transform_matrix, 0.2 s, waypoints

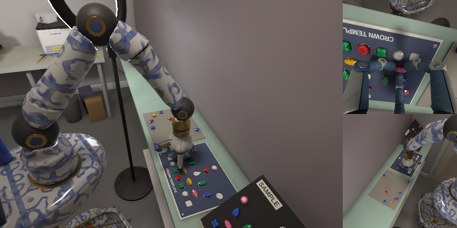R 423 -216 845, -1 0 -100, 69 72 -1, 21, tips 0 -18 132, 16 8 132, -17 8 132. Base. Camera 43 -568 1467, 55 58 -60, 73 -68 1
matrix: -0.720 0.694 -0.010 0.423 0.694 0.720 -0.001 -0.216 0.006 -0.007 -1.000 0.845; gripper: 0.021; thumb: 0.000 -0.018 0.132; index: 0.016 0.008 0.132; middle: -0.017 0.008 0.132
base: 0.000 0.000 0.000

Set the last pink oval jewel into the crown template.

matrix: -0.720 0.694 -0.010 0.423 0.694 0.720 -0.001 -0.216 0.007 -0.008 -1.000 0.850; gripper: 0.025; thumb: 0.000 -0.020 0.132; index: 0.018 0.009 0.133; middle: -0.019 0.009 0.133
